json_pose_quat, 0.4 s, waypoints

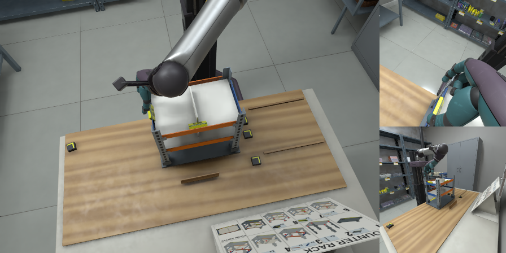R 554 -300 322, 5 -32 -95, -100 -10 -2, 43, tips 15 7 124, 15 86 126, 6 44 74, -10 40 66, -21 39 60. Base. Camera 1032 -212 992, -47 4 -88, 19 98 -5
{"arm": {"position": [0.554, -0.300, 0.322], "rotation": [0.103, 0.730, -0.664, 0.127], "gripper": 0.043, "thumb": [0.015, 0.007, 0.124], "index": [0.015, 0.086, 0.126], "middle": [0.006, 0.044, 0.074], "ring": [-0.010, 0.040, 0.066], "little": [-0.021, 0.039, 0.060]}, "base": [0.000, 0.000, 0.000]}

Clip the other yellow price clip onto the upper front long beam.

{"arm": {"position": [0.559, -0.304, 0.304], "rotation": [0.128, 0.696, -0.697, 0.117], "gripper": 0.044, "middle": [0.006, 0.044, 0.075], "ring": [-0.010, 0.040, 0.065], "little": [-0.022, 0.040, 0.059]}, "base": [0.001, 0.000, 0.000]}
